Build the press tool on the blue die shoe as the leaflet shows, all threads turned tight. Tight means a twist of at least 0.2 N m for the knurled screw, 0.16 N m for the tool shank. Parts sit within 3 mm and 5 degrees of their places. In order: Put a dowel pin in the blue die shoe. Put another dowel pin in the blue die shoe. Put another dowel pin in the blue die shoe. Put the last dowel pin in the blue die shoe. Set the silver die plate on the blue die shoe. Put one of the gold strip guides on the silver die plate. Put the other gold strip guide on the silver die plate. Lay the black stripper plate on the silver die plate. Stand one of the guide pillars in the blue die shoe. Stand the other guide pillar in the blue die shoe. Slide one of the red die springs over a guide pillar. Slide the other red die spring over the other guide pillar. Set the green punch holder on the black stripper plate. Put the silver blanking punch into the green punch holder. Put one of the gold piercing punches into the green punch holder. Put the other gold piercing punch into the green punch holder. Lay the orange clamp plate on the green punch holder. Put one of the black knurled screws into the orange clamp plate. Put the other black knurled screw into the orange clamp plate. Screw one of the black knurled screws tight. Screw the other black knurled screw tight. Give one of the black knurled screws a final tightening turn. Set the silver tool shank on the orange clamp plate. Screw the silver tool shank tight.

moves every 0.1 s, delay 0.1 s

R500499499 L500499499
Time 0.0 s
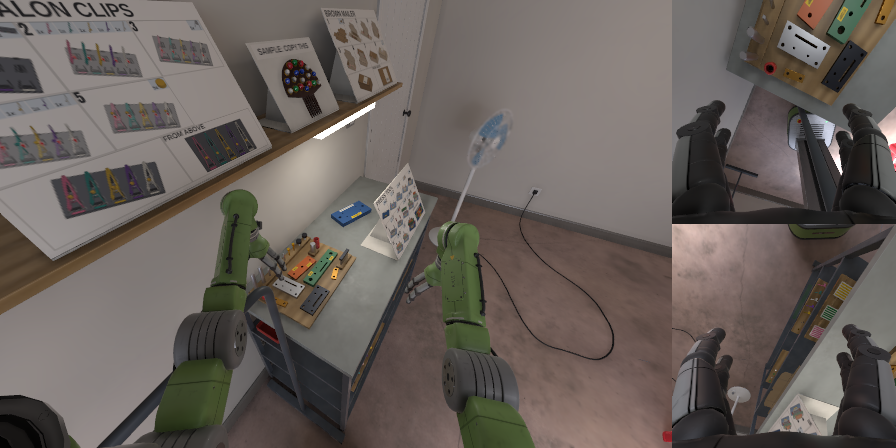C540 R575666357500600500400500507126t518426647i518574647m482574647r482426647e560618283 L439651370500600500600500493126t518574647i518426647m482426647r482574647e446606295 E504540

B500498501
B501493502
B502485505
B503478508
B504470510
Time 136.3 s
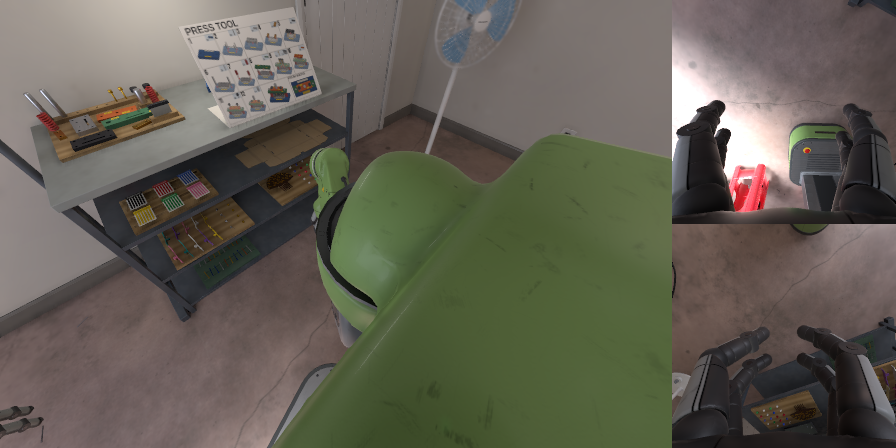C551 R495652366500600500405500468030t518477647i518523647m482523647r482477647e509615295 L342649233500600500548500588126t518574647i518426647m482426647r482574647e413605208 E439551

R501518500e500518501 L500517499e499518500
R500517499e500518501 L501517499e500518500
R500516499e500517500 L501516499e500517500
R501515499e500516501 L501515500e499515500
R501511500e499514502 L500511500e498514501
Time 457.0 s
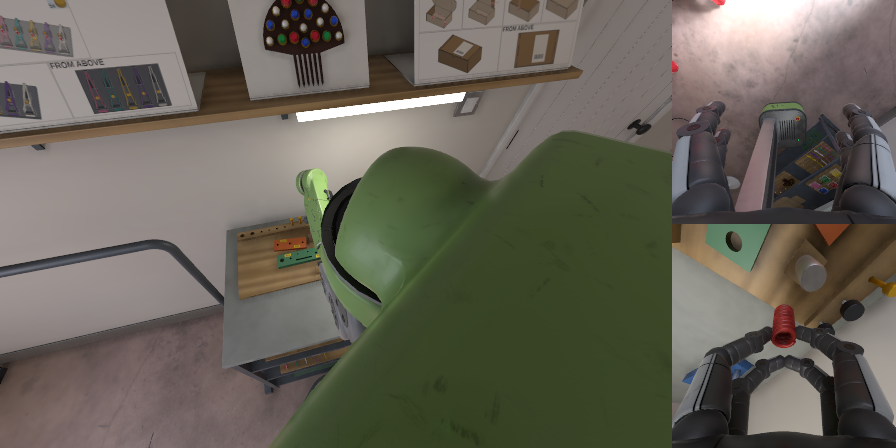C551 R494683401519596523424500565020t518482646i518518646m482506642r482495642e503635313 L425648106500600500418500557126t518574647i518426647m482426647r482574647e456610172 E440552

R530485506500519499500
R530485506500519499500
R529485506500519500500
R529486506499520500500
R529486506500520499500
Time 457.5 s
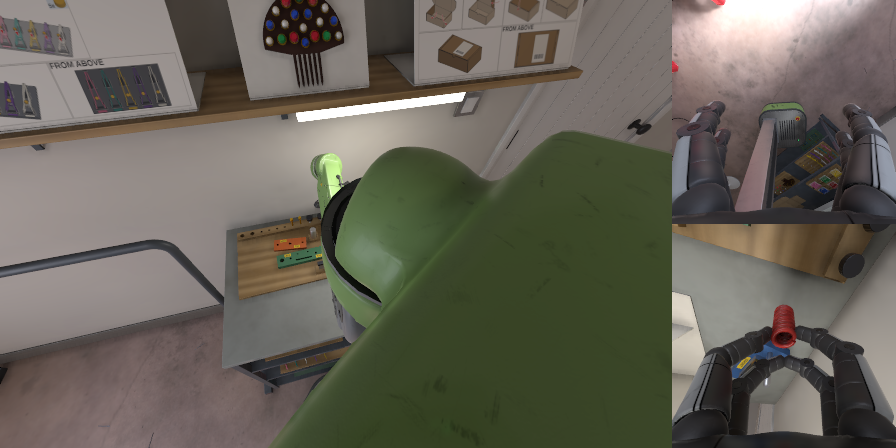C552 R509675404526596514451500587020t518482646i518518646m482506642r482495642e506631320 L425648106500600500418500557126t518574647i518426647m482426647r482574647e456610172 E440552

R529486506500519499500
R530486506500519500500
R530486506500519500500
R529487506500519500500
R529488506500519500500
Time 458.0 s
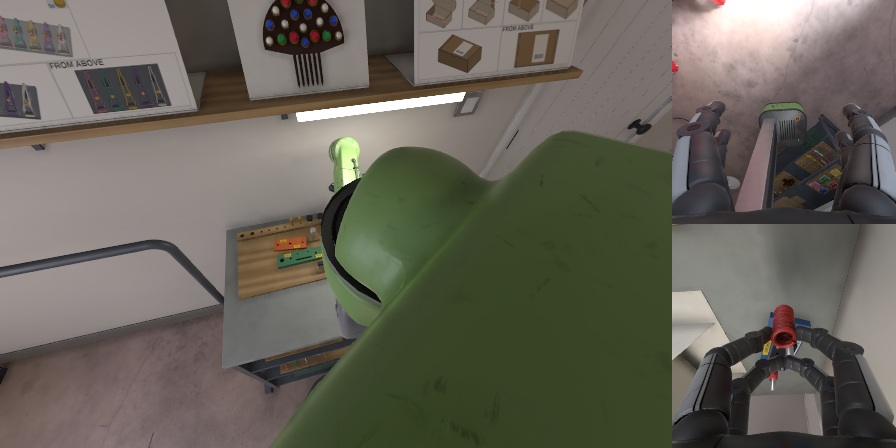C552 R525668408530595504485501599020t518482646i518518646m482506642r482495642e510625329 L425648106500600500418500557126t518574647i518426647m482426647r482574647e456610172 E440552

R529488506500519499500
R530488506499519499500
R529489505500519500500
R526491505500517500500
R522495504500515500500
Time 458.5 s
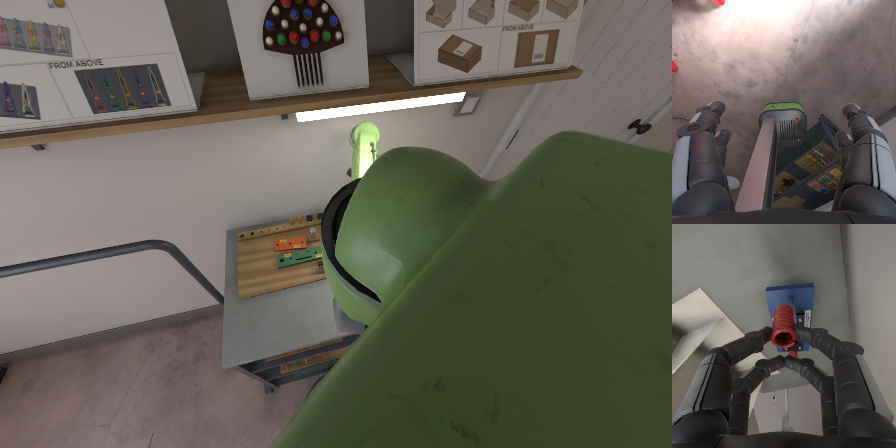C552 R539663411530595493518501598020t518482646i518518646m482506642r482495642e517616339 L425648106500600500418500557126t518574647i518426647m482426647r482574647e456610172 E440552

R515497502501510500500
R508499500501505500500
R503500499
R501500499
hold
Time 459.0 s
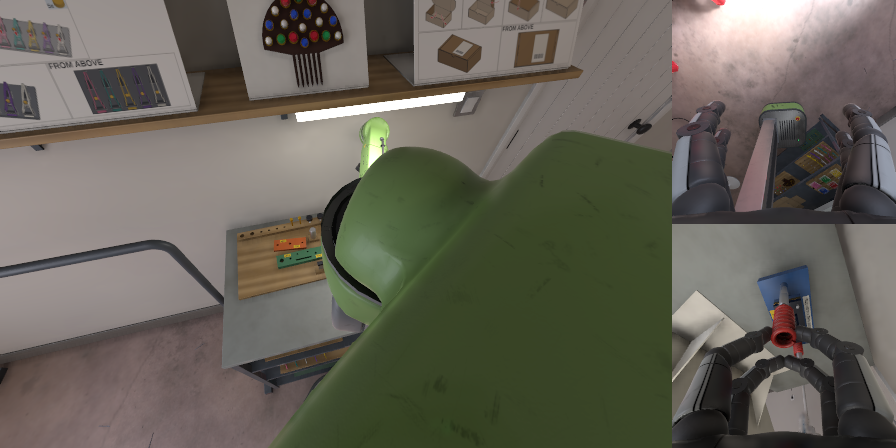C552 R546662412528595489533501594020t518482646i518518646m482506642r482495642e520612343 L425648106500600500418500557126t518574647i518426647m482426647r482574647e455610172 E440552

hold
R500499499
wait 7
R500498498
hold
hold
hold
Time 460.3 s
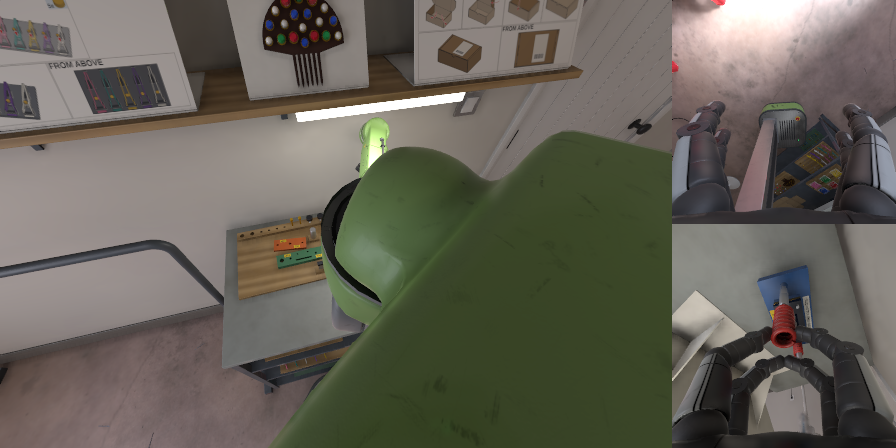C552 R546662412528595489533501594020t518482646i518518646m482506642r482495642e520612343 L425648106500600500418500557126t518574647i518426647m482426647r482574647e456610172 E440552

R500506499
R500511499499500500500
R500511498
R500507499
R500509498
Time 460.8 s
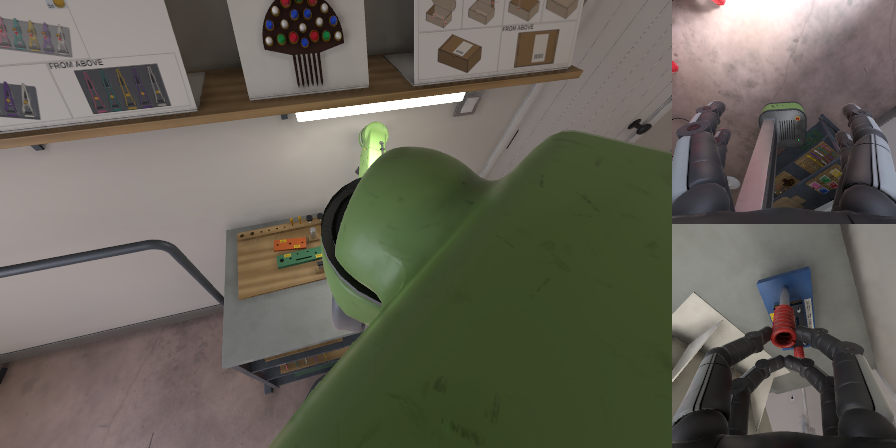C552 R546667412528595488533502594020t518482646i518518646m482506642r482495642e520612343 L425648106500600500418500557126t518574647i518426647m482426647r482574647e456610172 E440552

R500511499
R500516499
R500520499
R500522499
R500523499
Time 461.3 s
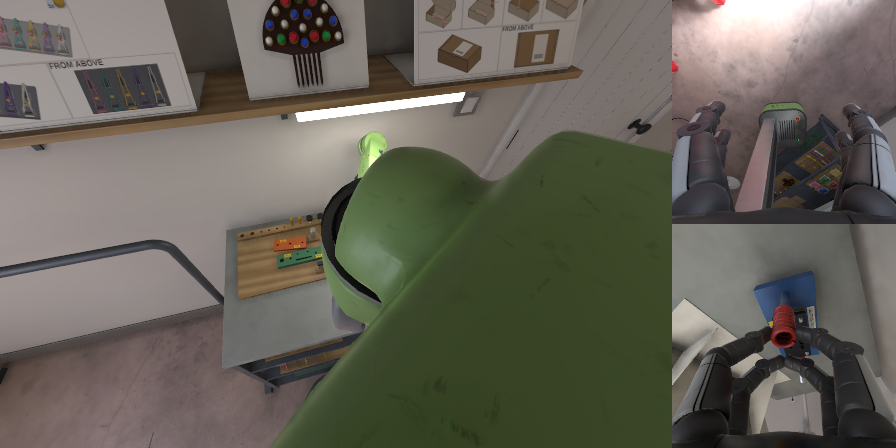C552 R546676412529595488533502594020t518482646i518518646m482506642r482495642e520613343 L425648106500600500418500557126t518574647i518426647m482426647r482574647e456610172 E440552

R500523498
R500521499
R500517499
R500513499t500513495i500483494m500493497r500507497
R500507498t500504499i500494499m500497499r500502499
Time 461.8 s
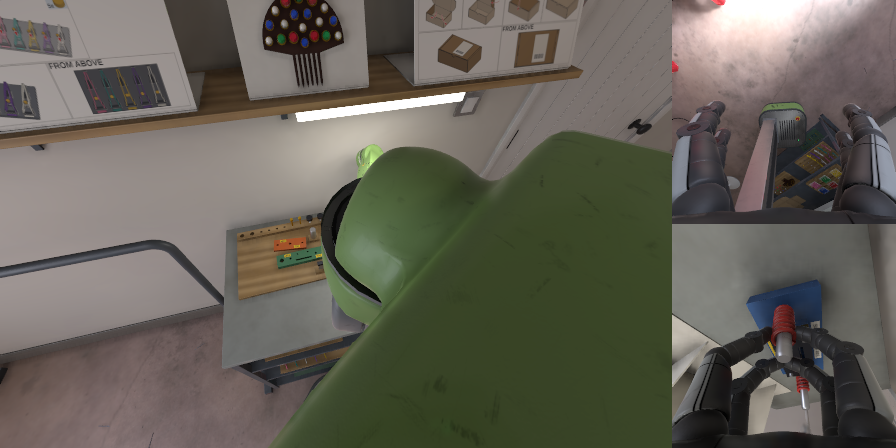C552 R546686412529595488533502594020t518482646i518518646m482506642r482495642e520612344 L425648106500600500418500557126t518574647i518426647m482426647r482574647e456610172 E440552

Rt500499500i500501500m500501500r500499500
Rt500499500m500501500r500499500
Rt500498500i500501500m500502500r500498500
Rt500498500i500502500m500502500r500498500
Rt500494500i500505500m500508501r500492501
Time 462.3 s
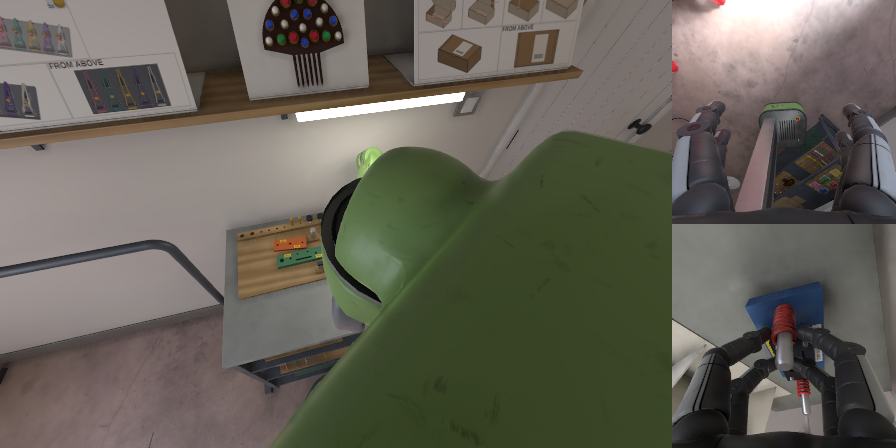C552 R546688412528595488533502594025t518480647i518521646m482508642r482492643e520613344 L425648106500600500418500557126t518574647i518426647m482426647r482574647e456610172 E440552

Rt500494500i500508500m500514503r500486503
Ri500506500m500514503r500485503
Ri500502500m500511503r500488503
Rm500507502
Rr500496501
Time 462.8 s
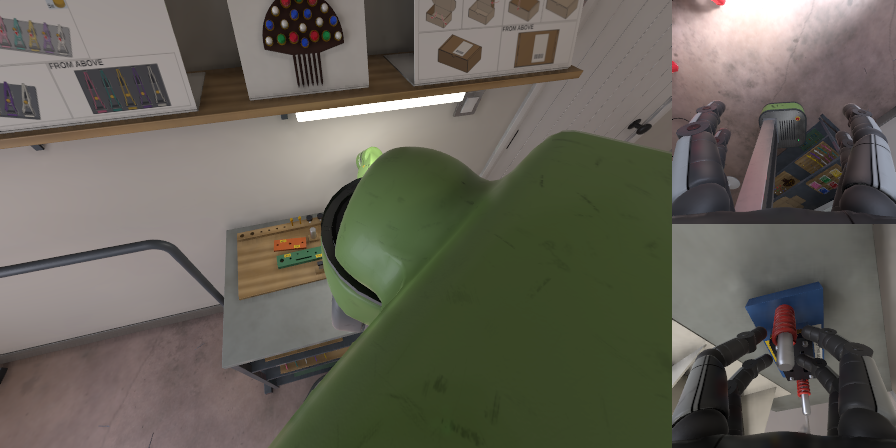C552 R546688412528595488533502594038t518474647i518528647m482523646r482477646e520613344 L425648106500600500418500557126t518574647i518426647m482426647r482574647e456610172 E440552

R501498499
R501493499
R500488499m500501500
R500485499
R500486499
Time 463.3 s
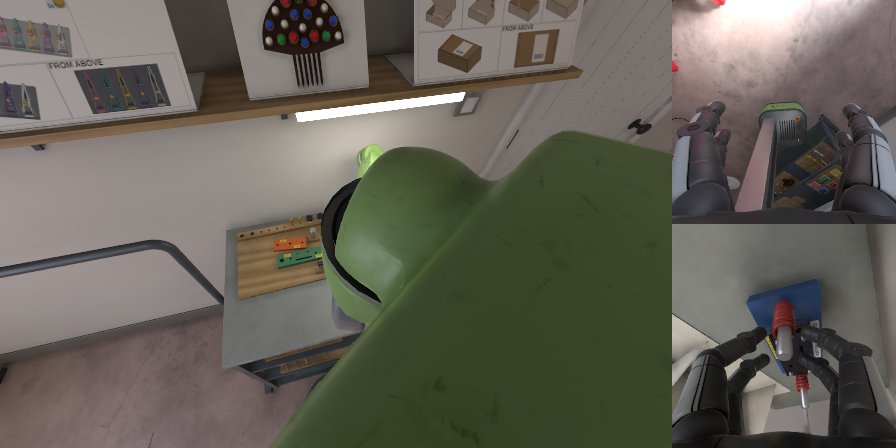C552 R546685412528595488533502594037t518474647i518527647m482526647r482474647e520613343 L425648106500600500418500557126t518574647i518426647m482426647r482574647e456610172 E440552

R500490499
R500496499
hold
hold
R498490498t500497500i500502500m500502500r500497500
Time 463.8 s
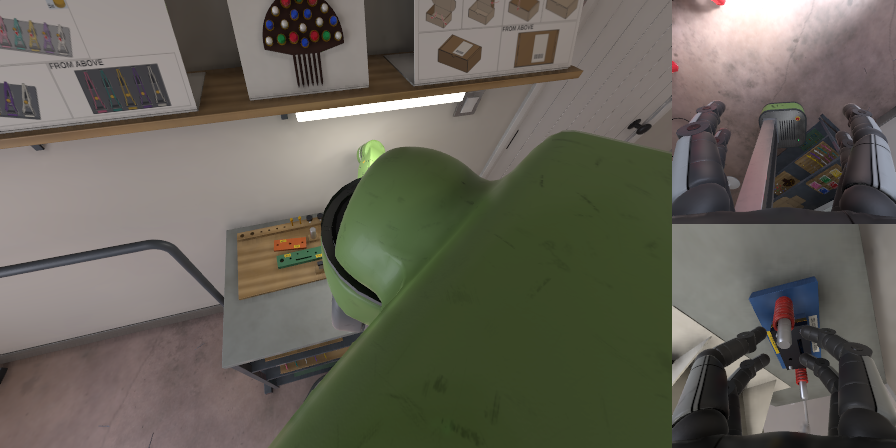C552 R546682412528595488533502594037t518474647i518527647m482526647r482474647e520614343 L425648106500600500418500557126t518574647i518426647m482426647r482574647e456610172 E440552

R494480497500499501500t500492500i500508500m500508500r500491500
R481476494501496502500t500489500i500510500m500511500r500489500
R468478490501493504500i500509500
R457487488501490505500
R451497487501489505500
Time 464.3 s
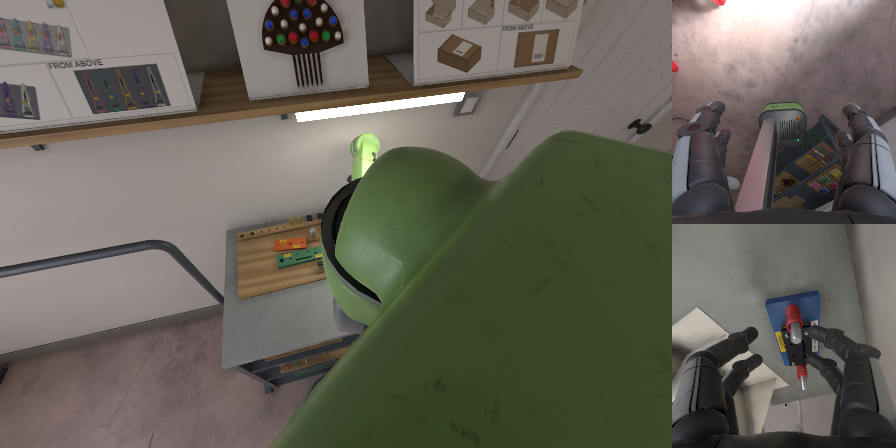C552 R536672410525596492526501597057t518463647i518536647m482536647r482464647e517618339 L425648106500600500418500557126t518574647i518426647m482426647r482574647e455610172 E440552

R450505485501489505500
R451507483500489506500
R453508479500489506500
R454508476500490506500
R456508473500490506500
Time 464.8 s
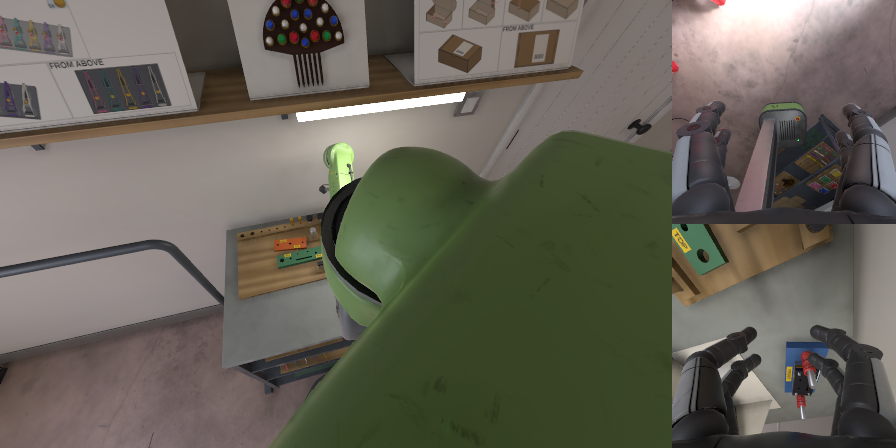C552 R510675401517599498505501600059t518462647i518537647m482537647r482463647e508627328 L425648106500600500418500557126t518574647i518426647m482426647r482574647e456610172 E440552

R458507471500490506500
R460507468500491505500
R461506467499491505500
R462508466499491505500
R464511466499491505500
